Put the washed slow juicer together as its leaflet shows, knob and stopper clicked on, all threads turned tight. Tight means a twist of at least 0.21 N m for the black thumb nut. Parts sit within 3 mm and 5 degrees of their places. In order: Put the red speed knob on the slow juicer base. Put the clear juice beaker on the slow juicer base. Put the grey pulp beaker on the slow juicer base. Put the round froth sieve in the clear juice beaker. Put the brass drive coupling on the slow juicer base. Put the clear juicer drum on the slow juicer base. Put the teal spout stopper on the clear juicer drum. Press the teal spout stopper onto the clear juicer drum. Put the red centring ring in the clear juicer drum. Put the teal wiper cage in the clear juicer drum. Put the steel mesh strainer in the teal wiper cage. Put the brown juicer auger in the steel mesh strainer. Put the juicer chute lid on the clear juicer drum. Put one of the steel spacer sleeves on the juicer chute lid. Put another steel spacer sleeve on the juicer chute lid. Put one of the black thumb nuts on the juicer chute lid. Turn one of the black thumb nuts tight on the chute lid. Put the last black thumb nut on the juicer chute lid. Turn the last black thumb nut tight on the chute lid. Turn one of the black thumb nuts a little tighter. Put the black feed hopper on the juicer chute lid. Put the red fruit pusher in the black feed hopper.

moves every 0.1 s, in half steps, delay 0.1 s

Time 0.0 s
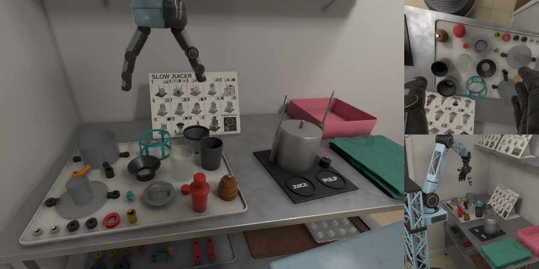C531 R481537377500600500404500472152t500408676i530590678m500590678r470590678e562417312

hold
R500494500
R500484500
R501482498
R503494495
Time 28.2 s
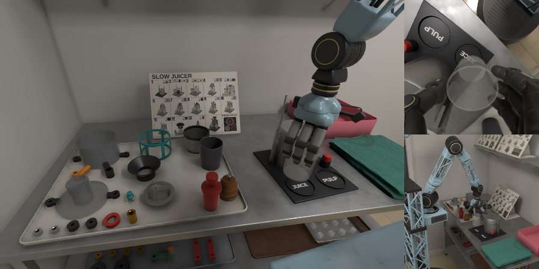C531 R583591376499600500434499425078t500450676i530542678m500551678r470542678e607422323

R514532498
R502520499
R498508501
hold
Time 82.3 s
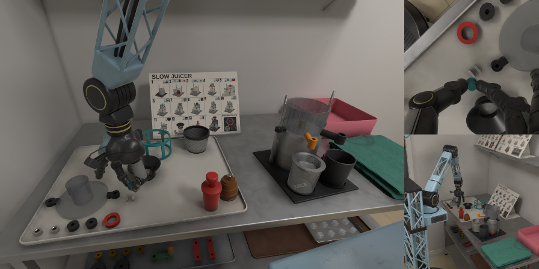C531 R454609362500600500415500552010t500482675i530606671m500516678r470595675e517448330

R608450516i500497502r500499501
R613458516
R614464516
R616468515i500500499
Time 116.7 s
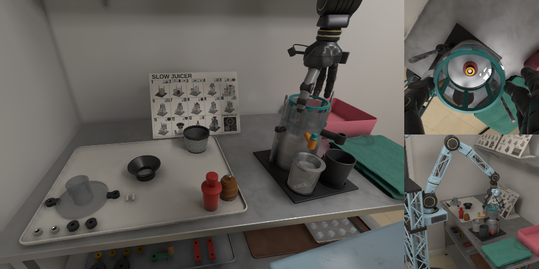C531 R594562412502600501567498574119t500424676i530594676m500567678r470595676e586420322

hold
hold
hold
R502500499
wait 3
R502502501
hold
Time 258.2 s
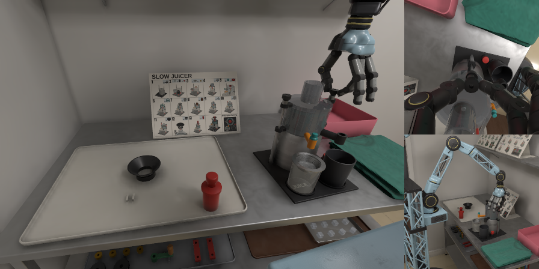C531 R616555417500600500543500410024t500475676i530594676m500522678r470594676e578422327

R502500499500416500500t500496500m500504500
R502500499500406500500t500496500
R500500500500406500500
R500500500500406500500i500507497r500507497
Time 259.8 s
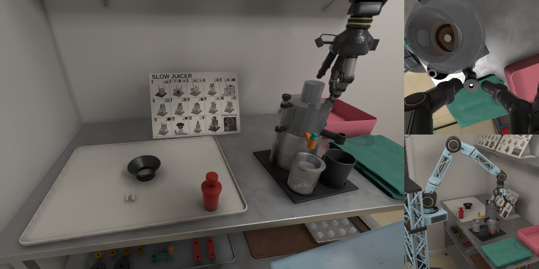C531 R616555417500600500520500598033t500471675i530621661m500527678r470625657e597421323

R500500500500406500500t500504500m500496500
R499498498500406500500
R500500500500406500500t500504500m500496500
R500500500500416500500t500504500m500496500
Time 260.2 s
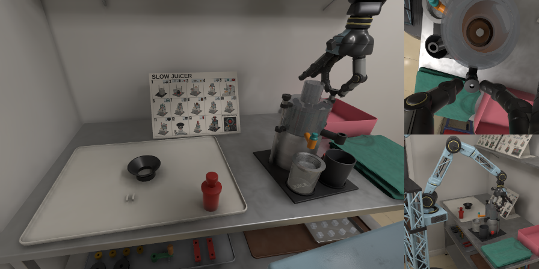C531 R616555417500600500456500590027t500474675i530621661m500524678r470625657e601421323

R500500500500474500500t500499500m500501500
R500500500500542500500t500503499i500503497m500493498r500498502
R498500501500584500500t500508497i500499500m500485495r500494505
R500500500500596500500t500512496i500495504m500480493r500493506
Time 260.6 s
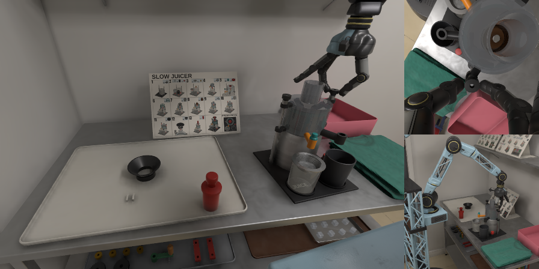C531 R616555418500600500438500578025t500475675i530620661m500523678r470624657e602421322

R502500499500596500500i500494505r500492506
R499498498500594500500t500513496i500495504m500482493r500492506
R500498500500594500500i500496502r500492506
R500500500500594500500t500512496i500497502r500492505
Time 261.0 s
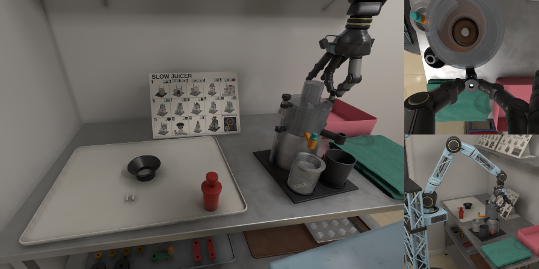C531 R616555418500600500500500600020t500477675i530612667m500520677r470615665e597421323

R500500500500594500500i500498502m500481493r500492505
R500498500500594500500i500494503r500492505
R500498500500594500500i500497502r500492505
R500500500500594500500i500500499r500493504
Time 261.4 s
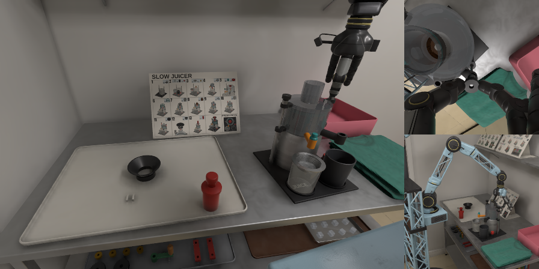C531 R616555417500600499562501578020t500477675i530608670m500520677r470606671e593421324

R500500500500594500500e484500502
R500498500500592500500
R500498500500592500500
R500500500500594500500i500505497m500482493r500498501
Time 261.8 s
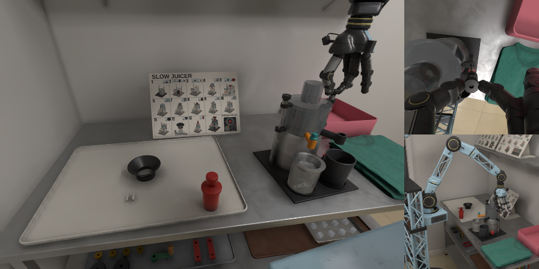C531 R616555417499600500597501524020t500477675i530602674m500520677r470599675e589421325

R500500500500594500500
R500498500500594500500
R500498500499594498500
R500500500499594498500
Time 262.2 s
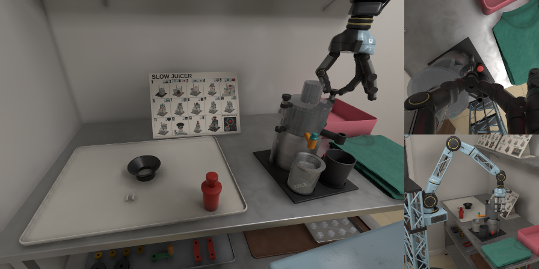C531 R616555417499600500591501459020t500477675i530606672m500520677r470598675e584421326

R500500500500594500500
R500498500500580500500t500507498m500489496
R500498500500546500500t500501500m500498500
Rt500499500i500499500m500501500
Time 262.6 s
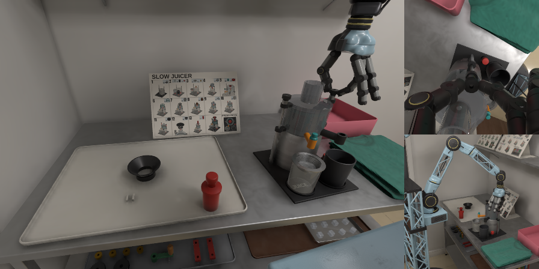C531 R616555417500600500548500413021t500477675i530607671m500520677r470598676e579422327

Ri500499500
R500502500t500499499i500501500m500500499
R500502500t500499500m500500499
Rt500496500m500503500
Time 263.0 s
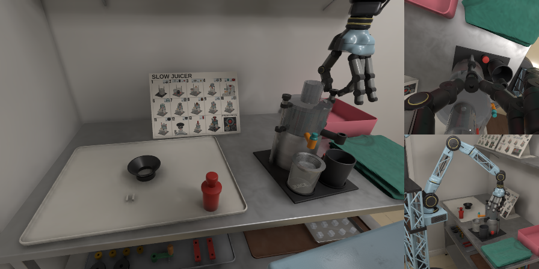C531 R616555417500600500543500410024t500475675i530602674m500523678r470598676e578422328

Rm500504500
Rr500502499
R500500500500498500500i500510493r500514492
R500500500500470500500i500514490r500517490
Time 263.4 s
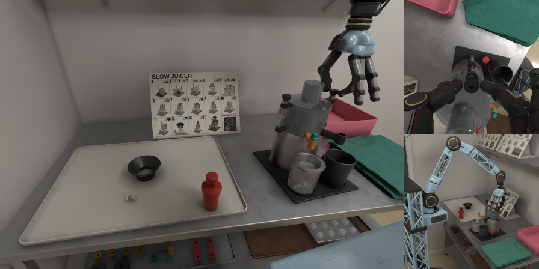C531 R616555417500600500543500410031t500472676i530606671m500526677r470598675e578422328

R500500500500434500500t500499500i500513491r500516490
R502498499500412500500i500509492r500512491
R502498499500406500500i500505495m500501500r500508493
R500500500500406500500i500505496
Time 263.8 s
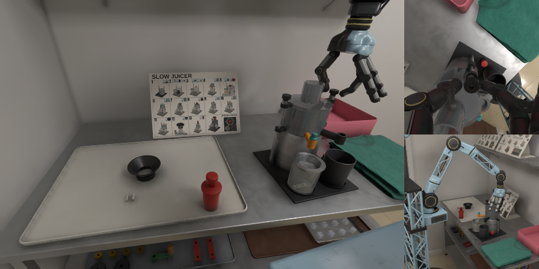C531 R616555417500600500573500432033t500471676i530620661m500527677r470617664e581422327

R498500501500406500500i500503497r500508493
R500500500500406500500r500509492
R500500500500408500500i500505496
R500500500500408500500r500503497e531498493
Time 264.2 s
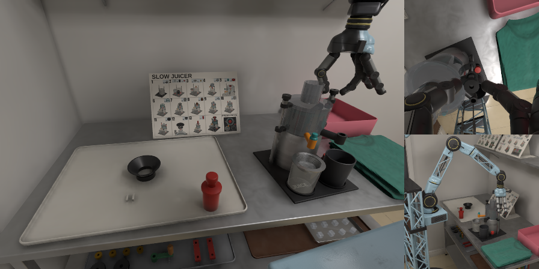C531 R616555418500600500600500492034t500471676i530618662m500527678r470622660e586421326

R500500500500406500500
R501500498500406500500i500505496r500503497
R499500498500406500500
R498498501500406500500i500502498
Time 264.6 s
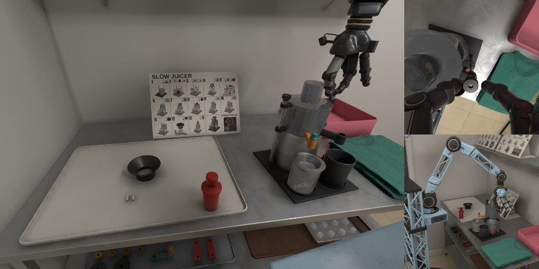C531 R616555417500600500583500555033t500471675i530623658m500527678r470622659e592421325

R500500500500406500500
R500500500500408500500
R500500500500408500500
R500500500500406500500t500501500m500499500r500502498
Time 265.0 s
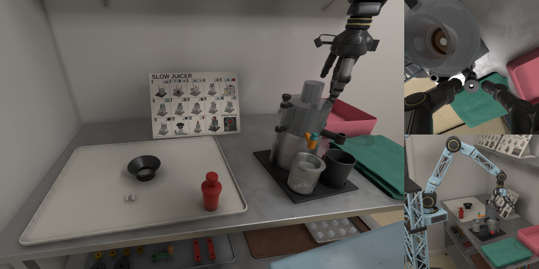C531 R616555417500600500532500595033t500471675i530625657m500527678r470622659e596421323

R502500499498406501500t500504500m500496500
R502500499498408501500m500492500
R500500500500408500500t500504500m500496500r500503497
R500498500500406500500t500504500m500496500
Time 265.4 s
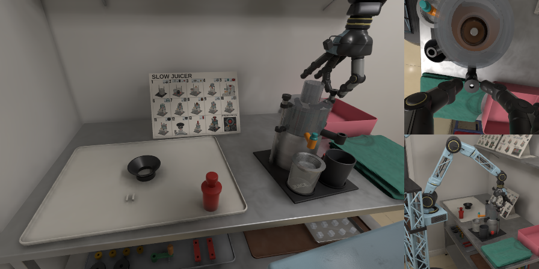C531 R616555417500600499466501594027t500473675i530625657m500524678r470621660e600421323

R499498498500428500500t500504500m500501500
R500500500500494500500t500502499i500499501m500495498r500503497
R500500500500558500500t500506498i500494505m500486495r500500499
R498500501500590500500t500510496i500493506m500479492r500496503
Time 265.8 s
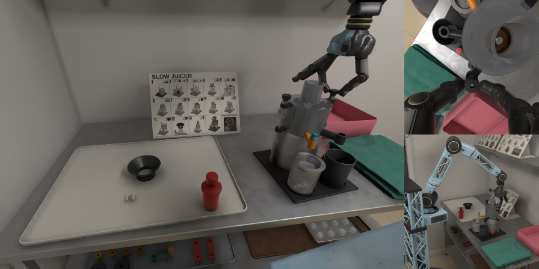C531 R616555417500600500430500572024t500476676i530625657m500523678r470621660e603421322

R500500500500596500500t500511496i500493506m500480492r500494505
R500498500500596500500t500512496i500492506m500481493r500495504
R499498498500594500500i500492506r500496503
R500498500500594500500i500492506m500481493r500496502
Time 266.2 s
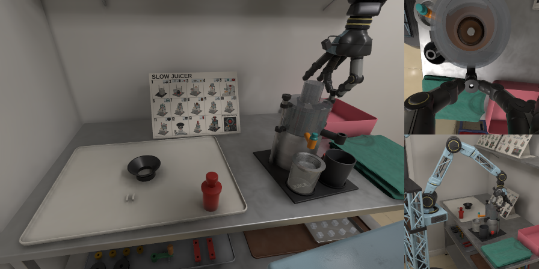C531 R616555418500600499488501599021t500477675i530617664m500520677r470613667e598421323

R500498500500594500500i500492505r500497502
R500498500500594500500i500492505r500498501
R500498500502594499500i500494504r500495503e485498500
R500498500502594499500i500493504r500495503
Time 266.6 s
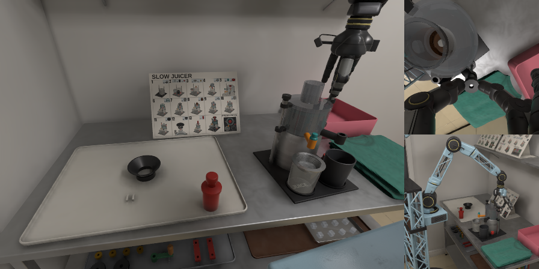C531 R616555418500600499552501585020t500477675i530606671m500520677r470609670e594421324

R500498500500594500500i500496502r500495503
R500500500500594500500
R500500500500594500500i500498501r500497501
R500498500500594500500
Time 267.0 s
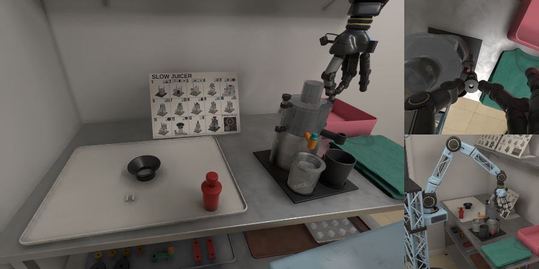C531 R616555417500600500594500535020t500476675i530601674m500520677r470603673e590421325

R500498500500592500500i500497501r500498501
R500498500500592500500r500496502
R500498500500594500500
R501500502500594500500i500497501
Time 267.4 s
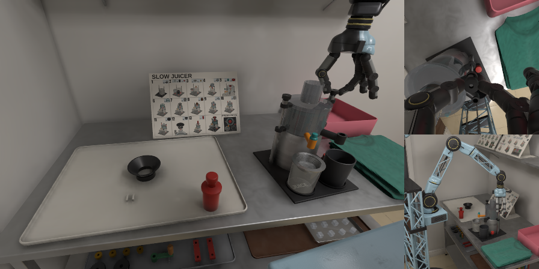C531 R616555417500600500595500470020t500476675i530597675m500520677r470600674e585421326

R500500500500594500500
R500498500500594500500m500482493r500498501
R501498502500570500500t500505498i500501500m500491497r500499500
R501496502499534498500t500499500m500500501r500501500
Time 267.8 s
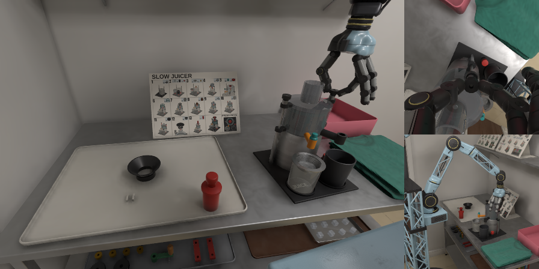C531 R616555417499600500556501417020t500477675i530595676m500520677r470597676e580422327

R500498500m500501500
R500500500500500500500t500499500r500501500
R500502500500476500500t500499500m500500499
R502502499500440500500t500498500m500501499
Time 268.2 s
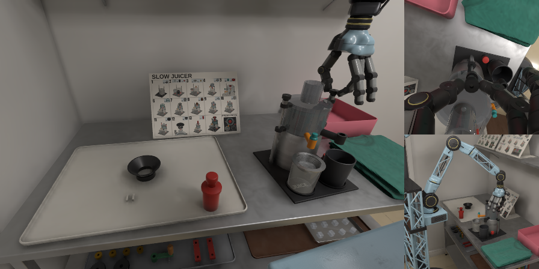C531 R616555418500600500542500409024t500475675i530597676m500523678r470598675e578422328

R502500499500414500500t500496500m500503499
R500500500500406500500t500495500
R500500500500406500500m500502500
R500500500500406500500t500499500i500511494m500502501r500510494
